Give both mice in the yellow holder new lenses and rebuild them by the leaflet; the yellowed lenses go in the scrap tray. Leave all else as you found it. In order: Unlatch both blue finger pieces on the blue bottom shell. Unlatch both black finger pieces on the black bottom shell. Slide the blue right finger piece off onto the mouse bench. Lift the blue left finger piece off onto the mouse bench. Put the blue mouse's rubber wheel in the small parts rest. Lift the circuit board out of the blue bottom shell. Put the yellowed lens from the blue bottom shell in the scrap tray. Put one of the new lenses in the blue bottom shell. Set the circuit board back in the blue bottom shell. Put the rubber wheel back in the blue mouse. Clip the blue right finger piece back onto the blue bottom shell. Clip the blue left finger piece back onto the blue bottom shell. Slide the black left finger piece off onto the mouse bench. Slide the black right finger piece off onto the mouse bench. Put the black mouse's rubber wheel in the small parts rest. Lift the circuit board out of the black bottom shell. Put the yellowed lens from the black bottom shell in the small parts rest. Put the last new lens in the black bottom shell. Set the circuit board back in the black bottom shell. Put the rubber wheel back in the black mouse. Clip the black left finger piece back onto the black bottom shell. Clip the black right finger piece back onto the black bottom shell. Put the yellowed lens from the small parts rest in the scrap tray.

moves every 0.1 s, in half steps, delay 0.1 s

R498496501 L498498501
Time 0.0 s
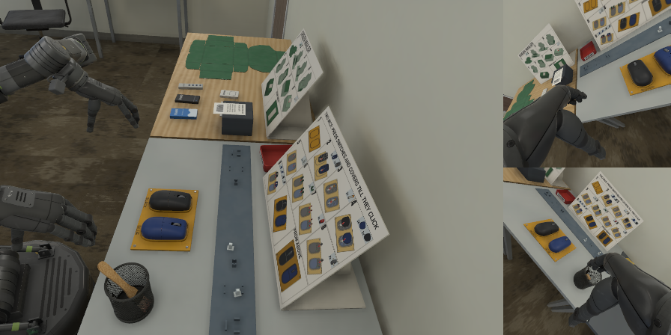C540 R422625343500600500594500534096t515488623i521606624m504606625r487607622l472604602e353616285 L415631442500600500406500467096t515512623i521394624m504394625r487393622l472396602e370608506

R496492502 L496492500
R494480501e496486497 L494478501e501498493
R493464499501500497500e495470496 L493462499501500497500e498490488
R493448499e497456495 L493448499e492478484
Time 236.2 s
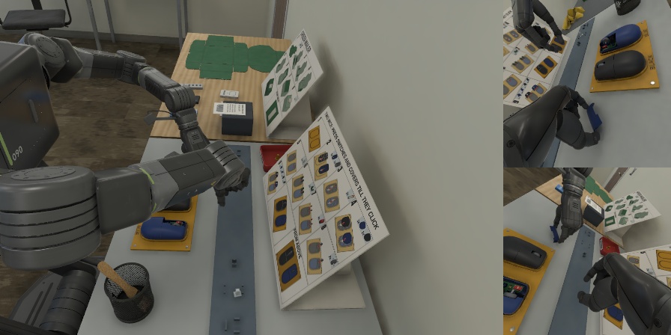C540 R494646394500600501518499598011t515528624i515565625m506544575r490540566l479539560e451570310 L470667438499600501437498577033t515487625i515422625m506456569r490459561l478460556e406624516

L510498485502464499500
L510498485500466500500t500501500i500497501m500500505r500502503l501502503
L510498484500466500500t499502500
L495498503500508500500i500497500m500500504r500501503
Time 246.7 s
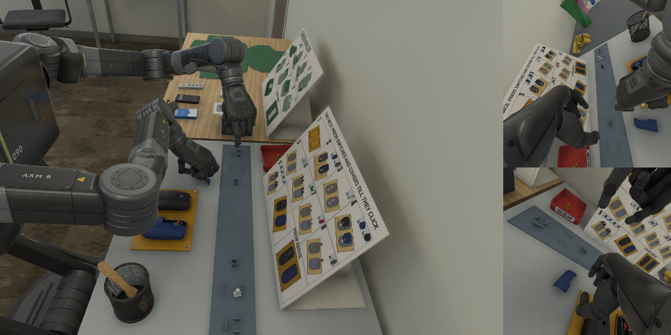C540 R473660427493600502599507492019t516523606i517570607m506544574r490540566l478539560e457602347 L498630436500600500461500592032t515486624i515421625m506457574r491460566l479461559e434612500

R483514523498532501500
R486516516498524501500
R491510509500514500500
hold
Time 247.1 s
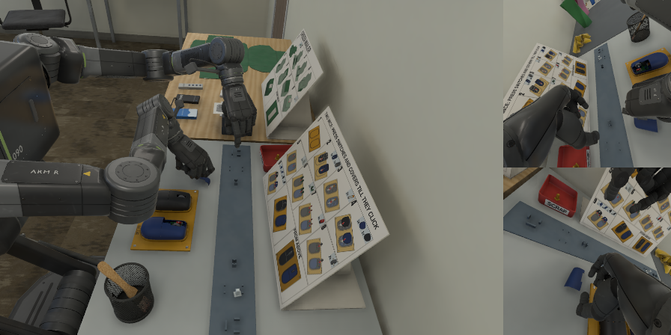C540 R470663432493600502595508471019t516523606i517570607m506544574r490540566l478539560e453608358 L498630436500600500461500592032t515486624i515421625m506457574r491460566l479461559e434612500

hold
hold
R499508498
R499516498
R497520499
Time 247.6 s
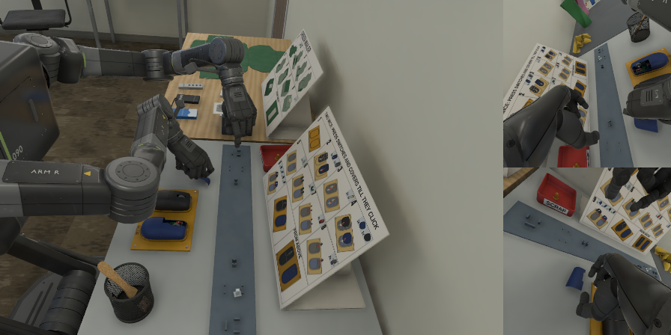C540 R470664432493600503595508470019t516523606i517570607m506544574r490540566l478539560e453609359 L498630436500600500461500592032t515486624i515421625m506457574r491460566l479461559e434612500

R497514499500498500500
R499508498
R499502498
hold
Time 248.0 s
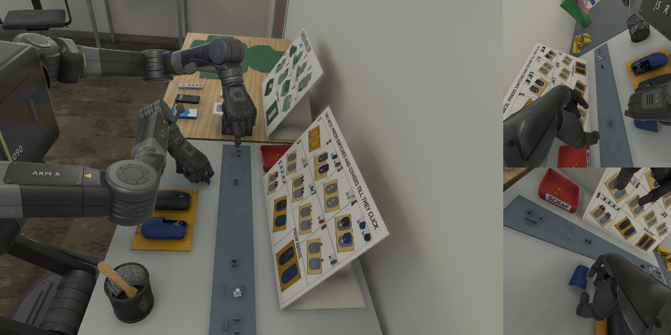C540 R470668432493600502595508471019t516523606i517570607m506544574r490540566l478539560e453610359 L498630436500600500461500592032t515486624i515421625m506457574r491460566l479461559e434612500

hold
Rt501505500i500495500
Rt501511500i501489500
Rt501511500i501489500
Rt500508500i500495500
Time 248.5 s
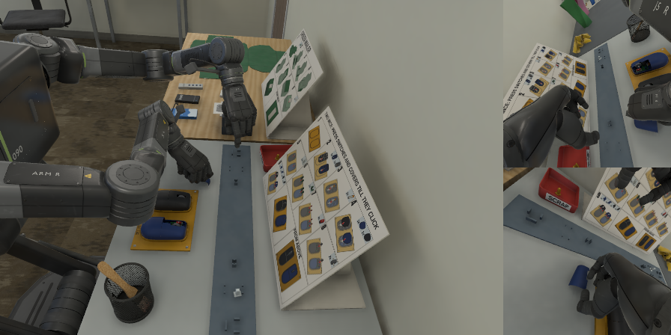C540 R470668432493600502595508471007t517531607i518562608m506544574r490540566l478539560e452611359 L498630436500600500461500592032t515486624i515421625m506457574r491460566l479461559e434612500

Rt500501500i500499500
Rt500496498i501497498m500500498r500500498l501500498
Rm500500497r500500497l501500497
Rt501499499i501495499m500500497r500500497
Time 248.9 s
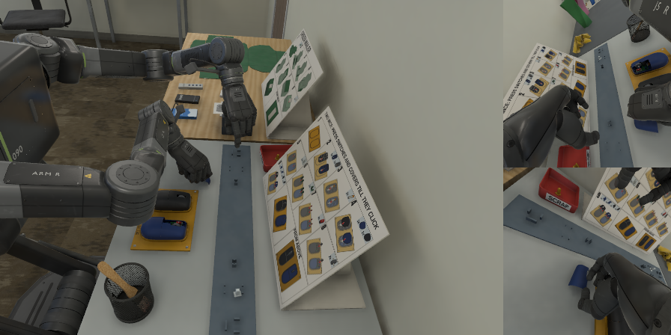C540 R470668432493600502595508471007t517530606i518561607m506544573r490540565l479539559e452611359 L498630436500600500461500592032t515486624i515421625m506457574r491460566l479461559e434612500

Rm500500497r500500497l500500498
Rt500502500m500500497l500501498
Rr500501498
Rm500500498l500501498
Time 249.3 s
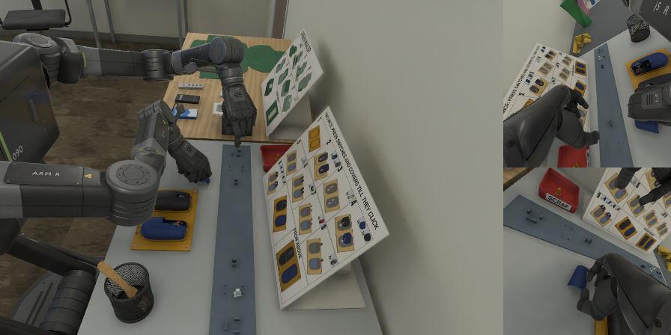C540 R470668432493600502595508471007t518529607i519559608m506544569r490540561l479540556e452611359 L498630436500600500461500592032t515486624i515421625m506457574r491460566l479461559e434612500

Ri500497498
hold
hold
R499492498
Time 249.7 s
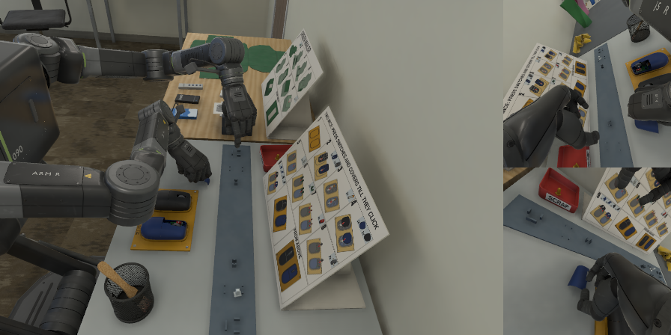C540 R470668432493600502595508471007t518529607i518559608m506544568r490541561l479540554e452611359 L498630436500600500461500592032t515486624i515421625m506457574r491460566l479461559e434612500

R499486498
R505484497500496500500
R511486494498492501500
R521490493496486502500
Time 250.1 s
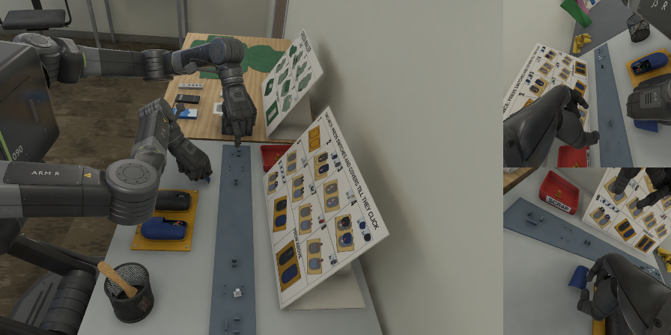C540 R471666432492600502596508474007t518529607i518559608m506544567r490541561l479540554e453609358 L498630436500600500461500592032t515486624i515421625m506457574r491460566l479461559e434612500

R529494491496480500500
R534496491496476500500
R534496491497476499500e503506480
R529496491497480499500e501510484
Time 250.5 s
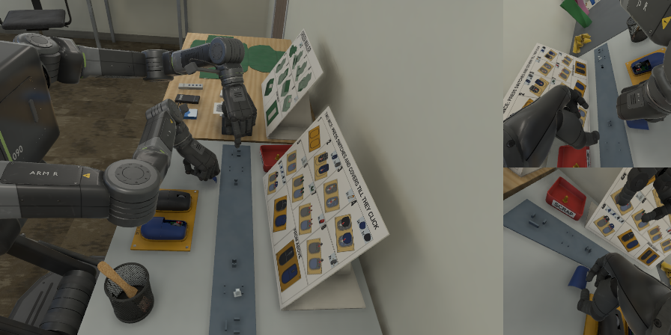C540 R476665430492600498599508486007t518529607i518559608m506544567r490541561l479540554e454607356 L498630436500600500461500592032t515486624i515421625m506457574r491460566l479461559e434612500

R523496492497484499500
R512496496
R504498498500496500500
hold
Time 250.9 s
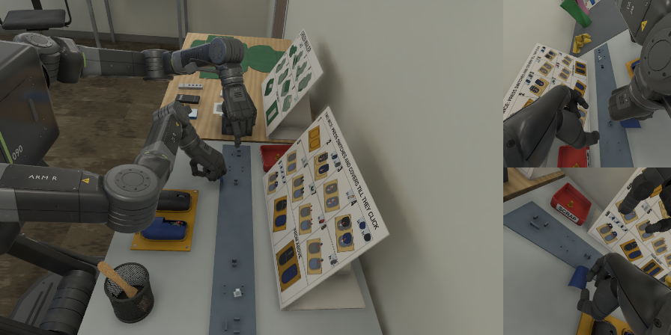C540 R481665430492600495600508495007t518529607i518559608m506544567r490541561l479540554e454608353 L498630436500600500461500592032t515486624i515421625m506457574r491460566l479461559e434612500

R498498496
hold
R497496486
R498498467502500499500
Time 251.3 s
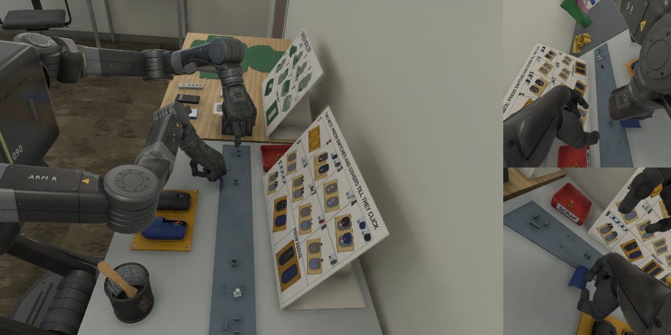C540 R481665429492600496600508495007t518529607i518559608m506544567r490541561l479540554e454608353 L498630436500600500461500592032t515486624i515421625m506457574r491460566l479461559e434612500

R499498446503500501500
R500498435505500502500
R500496430e505498427
R499496428503500501500e503494428
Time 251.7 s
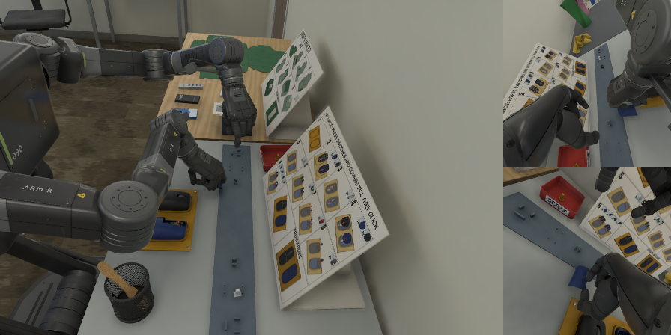C540 R481665419492600498600508495007t518529607i518559608m506544567r490541561l479540554e455609343 L498630436500600500461500592032t515486624i515421625m506457574r491460566l479461559e434612500

R500496430503500501500
R500498430503500501500
R500498430503500501500 L494504497
R497496429503498501500 L488520490
